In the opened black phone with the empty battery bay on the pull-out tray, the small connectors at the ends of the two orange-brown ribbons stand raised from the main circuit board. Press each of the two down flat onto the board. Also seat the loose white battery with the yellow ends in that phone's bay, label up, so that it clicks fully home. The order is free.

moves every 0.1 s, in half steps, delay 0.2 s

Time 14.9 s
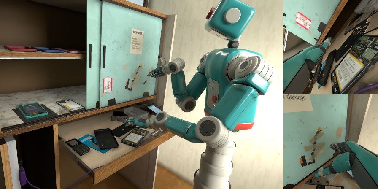C516 R515535471416552519521499598063t510492581i514569582m503570583r492570580l481569568e563564456 L501594427461589523576545454020t543435551i517407565m503404572r488408569l474427563e561560369

Lt490523509i495554515m501564489r504560501l507539504
Lt481530503i497546507m501552470r505560476l511549486
Lt481526497m502526469r503537468l510537475
Lt486516497i500511498l506514475
Lt493508497i500503499m500501494
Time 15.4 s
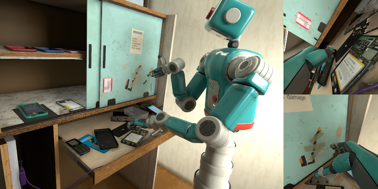C516 R515535471416552519521499598063t510492581i514569582m503570583r492570580l481569568e563564456 L501594427461589523576545454000t529452558i511455585m503466567r492463569l479460565e561560369

Li500501500m500500498r500500496
L501506498t498503499i500503499r500500497l500500498
L501520498r500500497
L503528500
L503530500i500501500
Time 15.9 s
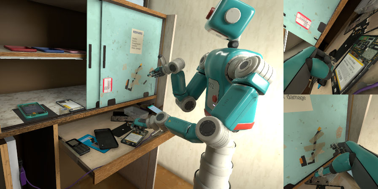C516 R515535471416552519521499598063t510492581i514569582m503570583r492570580l481569568e563564456 L501594427461589523576545454000t515470554i511466583m504471549r493474545l485474540e561560369

L501526498i500501500
L501520498
L503514500
L503510500
L503514500i500501500
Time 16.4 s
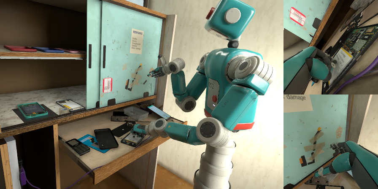C516 R515535471416552519521499598063t510492581i514569582m503570583r492570580l481569568e563564456 L501601427461589524576545454000t514471554i511468582m504471549r493474544l485474539e563562373

R499500502 L500516500i500501500
L500516500i500501500
hold
hold
L497506500i500503499
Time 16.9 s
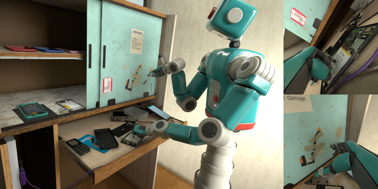C516 R515535471416552519521499598063t510492581i514569582m503570583r492570580l481569568e563564456 L502602426460589525576547454000t514471554i511466583m504471549r493474544l485474539e564562374

L499498502
L501490506i501504499
L507486510i501503499
L514486522
L515492533i500499500
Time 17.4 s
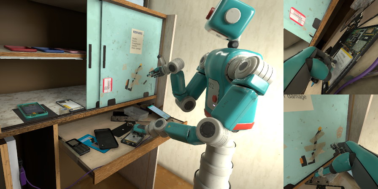C516 R514535471417552519521499598063t510492581i514569582m503570583r492570580l481569568e563564456 L501601427461589524576545454000t514471554i512469582m504471549r493474544l485474539e563562373

L514498535e497500525
L513500529
L512500521i499500500
L510502517i500501500
L508502513
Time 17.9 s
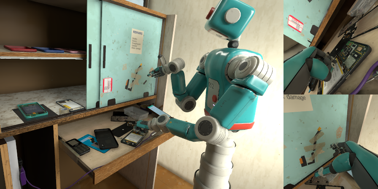C516 R515535471416552519521499598063t510492581i514569582m503570583r492570580l481569568e563564456 L505600435461589523576545454000t514471554i512469582m504471549r493474544l485474539e564563377

L508500513
L507504510i500499500
L507508507
L505510504
L502512501
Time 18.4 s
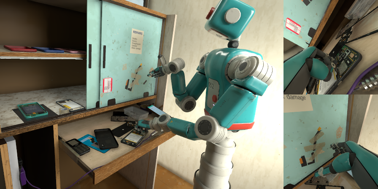C516 R515535471416552519521499598063t510492581i514569582m503570583r492570580l481569568e563564456 L506601438461589523576545454000t514471554i512469582m504471549r493474544l485474539e565563381

L501514498
L500516500
Li500501500
hold
Li500502500
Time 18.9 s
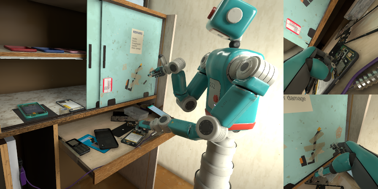C516 R515535471416552519521499598063t510492581i514569582m503570583r492570580l481569568e563564456 L507601439461589524576546454000t514471554i511467582m504471549r493474544l485474539e566563382

hold
hold
L498506499
L498498499
L498490496
L499484492
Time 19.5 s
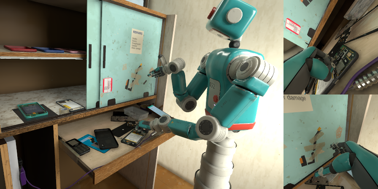C516 R515535471416552519521499598063t510492581i514569582m503570583r492570580l481569568e563564456 L507602439461589524576546454000t514471554i511468582m504471549r493474544l485474539e566563382

L493486485
L486492482
L477498491
L478502504i500499500
L489502512
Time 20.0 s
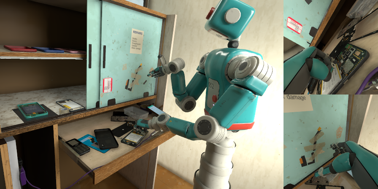C516 R515535471416552519521499598063t510492581i514569582m503570583r492570580l481569568e563564456 L504599436461589523576545454000t514471554i512470582m504471549r493474544l485474539e564563379

L503500517
L508500516i499497501
L509502514
L507504510
L507506507i500499500
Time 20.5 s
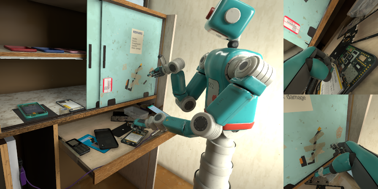C516 R515535471416552519521499598063t510492581i514569582m503570583r492570580l481569568e563564456 L502600440461589523576545454000t514471554i512470582m504471549r493474544l485474539e562562384

L505510504i500501500
L503512500e496496509
L501512498e492496504
L501514498i500501500e494498505
hold
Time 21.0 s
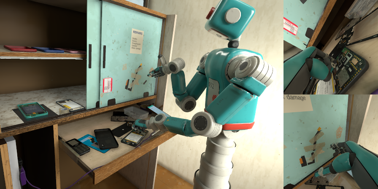C516 R515535471416552519521499598063t510492581i514569582m503570583r492570580l481569568e563564456 L502602441461589524576546454000t514471554i511467582m504471549r493474544l485474539e563562386

hold
hold
hold
L498504499i501503499
L498494499
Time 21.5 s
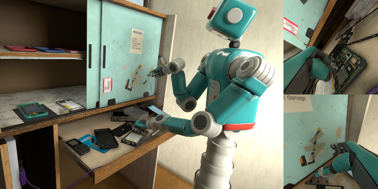C516 R515535471416552519521499598063t510492581i514569582m503570583r492570580l481569568e563564456 L503602441461589524576546454000t514471554i511466583m504471549r493474544l485474539e562561386

L500472497498498499500i501504499
L506448492i500504499
L519426477496500495500i499500500
L530418462494500491500
L531432461494502488500i500498501e482478440
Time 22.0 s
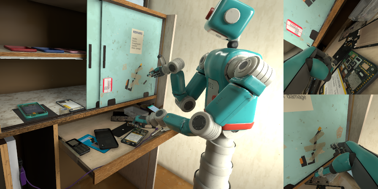C516 R515535471416552519521499598063t510492581i514569582m503570583r492570580l481569568e563564456 L503594440461589523577545455000t514471554i512470581m504471549r493474544l485474539e560561382

L524454470496502492500e485480459
L512476484498500496500
hold
hold
L502498501
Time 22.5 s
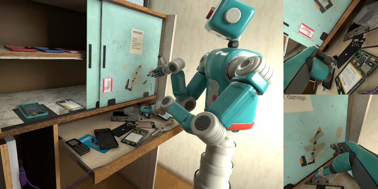C516 R515535471416552519521499598063t510492581i514569582m503570583r492570580l481569568e563564456 L508582433468593519580537452000t514471554i512469582m504471549r493474544l485474539e557557369

hold
L503498500t500499505i499494502m500500503r500500501
Lt499505519i499482503m499497515r500501509l501501504
Lt497521528i501472502m499482529r499495525l500500517
Lt497534523i502472500m499466529r498471535l498484531
Lt497531510i502477497m501465518r498460528l495461526
Lt499520500i502487497m500477506r498465512l496458511
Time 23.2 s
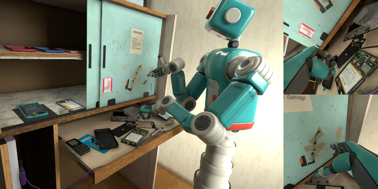C516 R515535471416552519521499598063t510492581i514569582m503570583r492570580l481569568e563564456 L508582433468593519580537452015t512481577i512448585m504464571r493474560l486476550e557557369

Lm499487500r501478501
Ll501490496
Lm499496500r501495499l500495497
hold
hold
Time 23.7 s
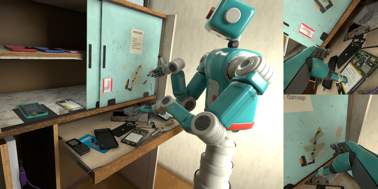C516 R515535471416552519521499598063t510492581i514569582m503570583r492570580l481569568e563564456 L508582433468593519580537452064t510507581i514432582m502431583r492431581l482434569e557557369

hold
hold
hold
hold
hold
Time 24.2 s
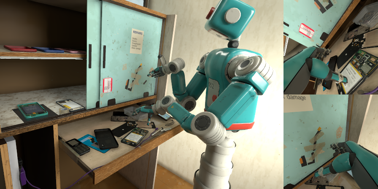C516 R515535471416552519521499598063t510492581i514569582m503570583r492570580l481569568e563564456 L508582433468593519580537452064t510507581i514432582m502430583r492430580l482433569e557557369

hold
hold
hold
hold
hold
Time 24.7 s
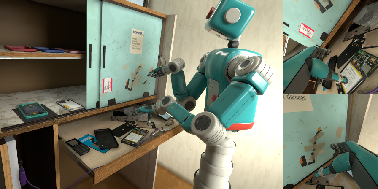C516 R515535471416552519521499598063t510492581i514569582m503570583r492570580l481569568e563564456 L508582433468593519580537452064t510507581i514432582m502430583r492430580l482433569e557557369

done
